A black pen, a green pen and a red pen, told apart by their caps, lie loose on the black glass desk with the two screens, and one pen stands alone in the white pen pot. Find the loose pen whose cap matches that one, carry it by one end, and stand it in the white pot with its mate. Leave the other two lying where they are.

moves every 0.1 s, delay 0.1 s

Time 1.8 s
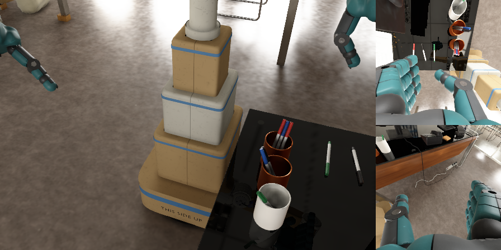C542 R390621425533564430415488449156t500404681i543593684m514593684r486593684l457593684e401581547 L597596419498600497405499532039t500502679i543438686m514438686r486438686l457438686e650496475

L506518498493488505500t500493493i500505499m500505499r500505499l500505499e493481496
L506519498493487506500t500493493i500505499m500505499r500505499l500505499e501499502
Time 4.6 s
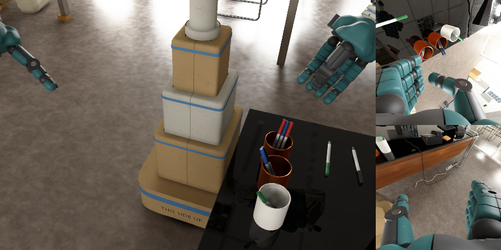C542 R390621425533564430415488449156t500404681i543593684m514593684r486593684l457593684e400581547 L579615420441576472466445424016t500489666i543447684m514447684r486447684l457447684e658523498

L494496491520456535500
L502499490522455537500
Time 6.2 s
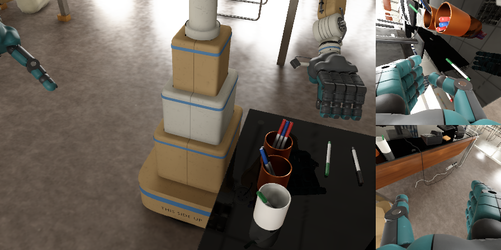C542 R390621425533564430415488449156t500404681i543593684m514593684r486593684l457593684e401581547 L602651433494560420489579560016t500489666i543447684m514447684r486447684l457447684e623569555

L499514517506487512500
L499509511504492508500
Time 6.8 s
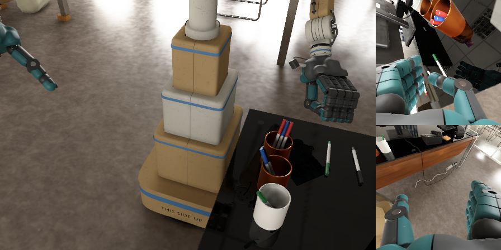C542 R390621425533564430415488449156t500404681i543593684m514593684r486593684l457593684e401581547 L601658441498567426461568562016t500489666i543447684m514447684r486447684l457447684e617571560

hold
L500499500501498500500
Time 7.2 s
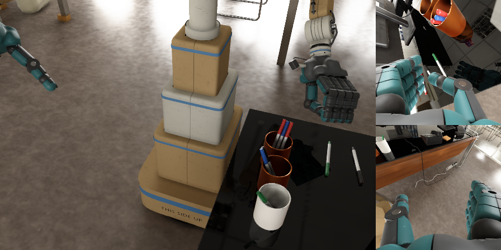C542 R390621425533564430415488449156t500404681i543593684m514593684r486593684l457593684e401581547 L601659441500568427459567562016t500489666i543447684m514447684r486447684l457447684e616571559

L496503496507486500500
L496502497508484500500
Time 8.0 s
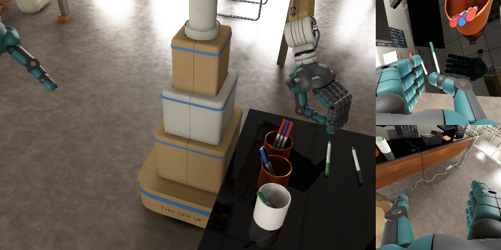C542 R389621425533564430415488449156t500404681i543593684m514593684r486593684l457593684e401581547 L598661438529583453432552551016t500489666i543447684m514447684r486447684l457447684e601587548

L498502497509484500500
L498502496509484500500
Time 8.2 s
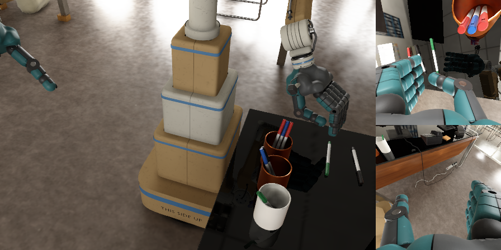C542 R389621425533564430415488449156t500404681i543593684m514593684r486593684l457593684e401581547 L598662438534586462426549546016t500489666i543447684m514447684r486447684l457447684e598590543

L498503496508486499500
L498503496507488499500
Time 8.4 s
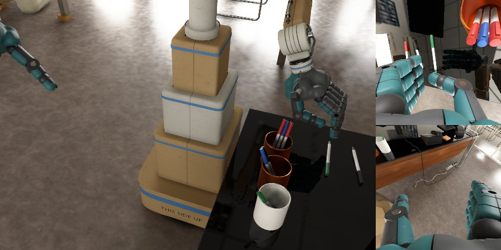C542 R389621425533564430415488449156t500404681i543593684m514593684r486593684l457593684e401581547 L597663437538588472421547540016t500489666i543447684m514447684r486447684l457447684e596593536

L497503497506490500500
L498502497504493500500
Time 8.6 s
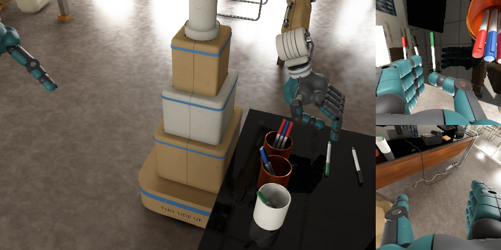C542 R389621425533564430415488449156t500404681i543593684m514593684r486593684l457593684e401581547 L596664436541589480418545535016t500489666i543447684m514447684r486447684l457447684e595596529

hold
hold
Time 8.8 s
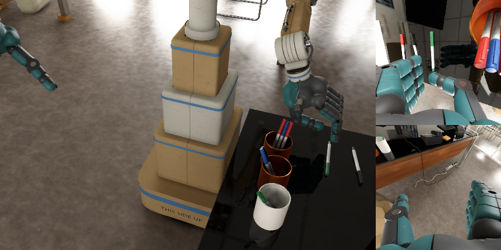C542 R389621425533564430415488449156t500404681i543593684m514593684r486593684l457593684e401581547 L596664435541590484416544532016t500489666i543447684m514447684r486447684l457447684e594597525

hold
hold
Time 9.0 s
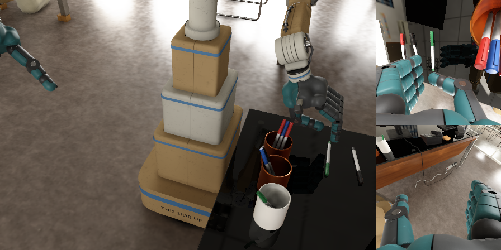C542 R389621425533564430415488449156t500404681i543593684m514593684r486593684l457593684e401581547 L596664436542590484416545532016t500489666i543447684m514447684r486447684l457447684e594597525

hold
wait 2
L502498501
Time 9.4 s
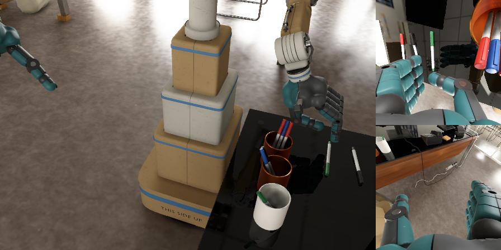C542 R389621425533564430415488449156t500404681i543593684m514593684r486593684l457593684e401581547 L596664436542590484417545532016t500489666i543447684m514447684r486447684l457447684e594597525

hold
L501499501
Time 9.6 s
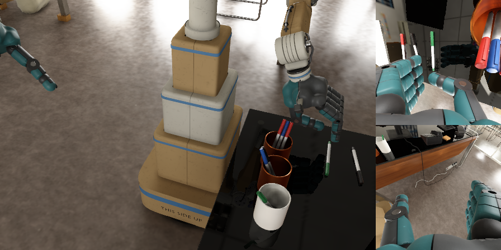C542 R389621425533564430415488449156t500404681i543593684m514593684r486593684l457593684e401581547 L596664436542590484417545532016t500489666i543447684m514447684r486447684l457447684e594597525

hold
L501500500
L503505500
L506512500
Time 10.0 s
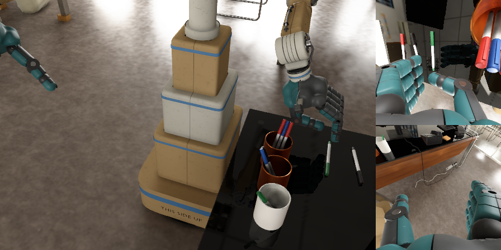C542 R389621425533564430415488449156t500404681i543593684m514593684r486593684l457593684e401581547 L596664436542590484417545532016t500489666i543447684m514447684r486447684l457447684e594597525

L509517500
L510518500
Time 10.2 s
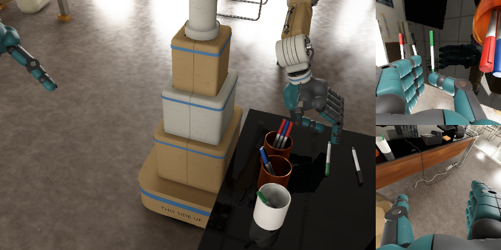C542 R389621425533564430415488449156t500404681i543593684m514593684r486593684l457593684e401581547 L597667435542590484417545532016t500489666i543447684m514447684r486447684l457447684e595597524

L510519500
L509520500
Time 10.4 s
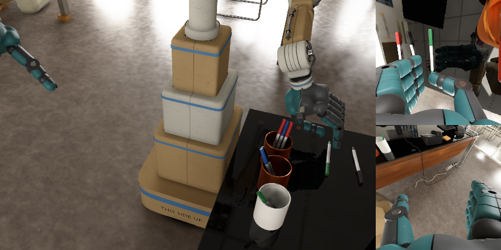C542 R390621425533564430415488449156t500404681i543593684m514593684r486593684l457593684e401581547 L599671435542590484417545533016t500489666i543447684m514447684r486447684l457447684e596596524

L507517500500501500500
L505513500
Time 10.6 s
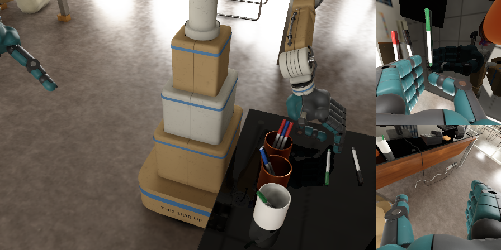C542 R390621425533564430415488449156t500404681i543593684m514593684r486593684l457593684e401581547 L601676435542590484417545532016t500489666i543447684m514447684r486447684l457447684e596596523

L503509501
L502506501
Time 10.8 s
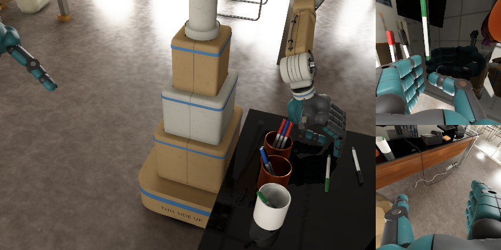C542 R390621425533564430415488449156t500404681i543593684m514593684r486593684l457593684e401581547 L602679435542590484417545533016t500489666i543447684m514447684r486447684l457447684e596596522

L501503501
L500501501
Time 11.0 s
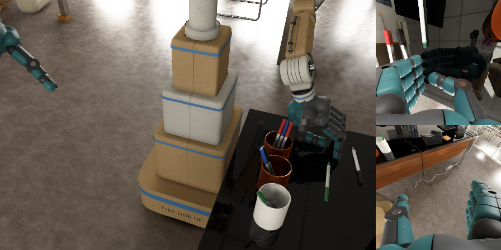C542 R390621425533564430415488449156t500404681i543593684m514593684r486593684l457593684e401581547 L603681435542589484417545533016t500489666i543447684m514447684r486447684l457447684e596597522

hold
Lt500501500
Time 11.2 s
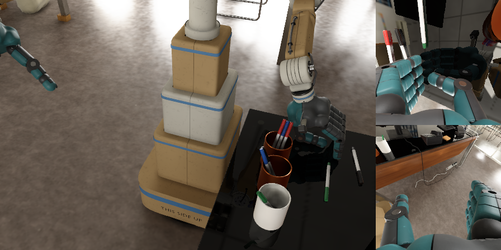C542 R389621425533564430415488449156t500404681i543593684m514593684r486593684l457593684e401581547 L602681435542589484417545533015t500488665i543447684m514447684r486447684l457447684e596597522

L501499500t500502501
L505496496500500502500t500503501
L509491490501500503500t500504502
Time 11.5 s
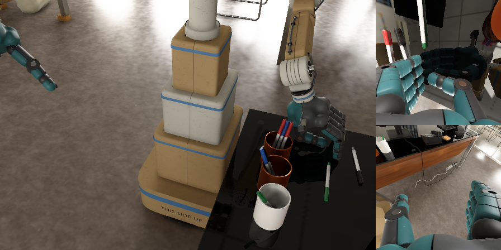C542 R389621425533564430415488449156t500404681i543593684m514593684r486593684l457593684e401581547 L602681435542590484417545533015t500488665i543447684m514447684r486447684l457447684e596597522

L510489483502500503500t500502501
L507489478502500504500t500499500
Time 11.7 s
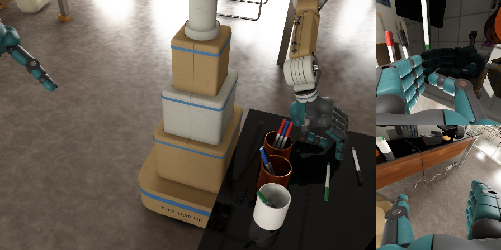C542 R389621425533564430415488449156t500404681i543593684m514593684r486593684l457593684e401581547 L604680433540590484416543533017t500490666i543447684m514447684r486447684l457447684e599596520

L502491474501500504500
L497494474501500504500
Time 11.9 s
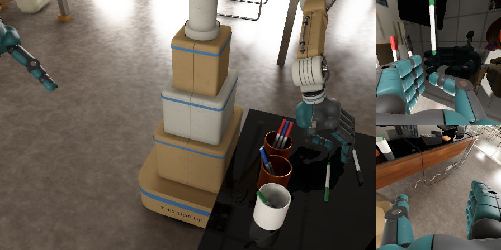C542 R390621425533564430415488449156t500404681i543593684m514593684r486593684l457593684e401581547 L606678428537592486415540534017t500491666i543447684m514447684r486447684l457447684e603595514

L493497474
L491500475
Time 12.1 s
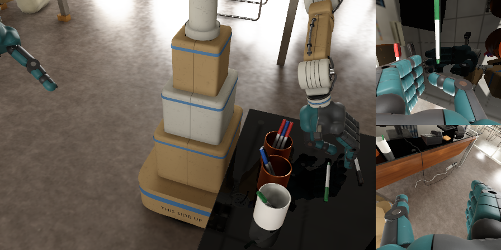C542 R390621425533564430415488449156t500404681i543593684m514593684r486593684l457593684e401581547 L605677422534593487414537534016t500490666i543447684m514447684r486447684l457447684e605594508

L491504480
L492506486
